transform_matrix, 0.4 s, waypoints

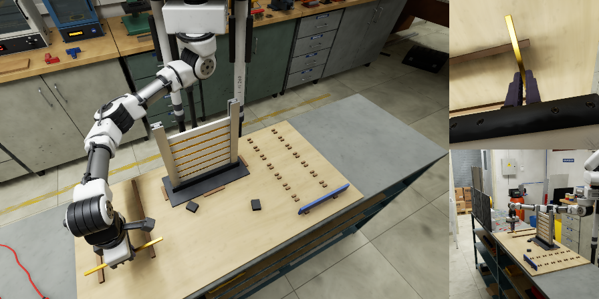R 851 -124 73, 1 0 -100, 87 50 0, 7. Base. Camera 1018 149 695, -66 -5 -75, -6 100 -2
matrix: -0.499 0.867 0.005 0.851 0.867 0.499 -0.001 -0.124 -0.004 0.004 -1.000 0.073; gripper: 0.007
base: 0.000 0.000 0.000

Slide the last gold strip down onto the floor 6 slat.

matrix: -0.500 0.866 -0.007 0.759 0.866 0.500 0.005 -0.054 0.008 -0.003 -1.000 0.193; gripper: 0.000
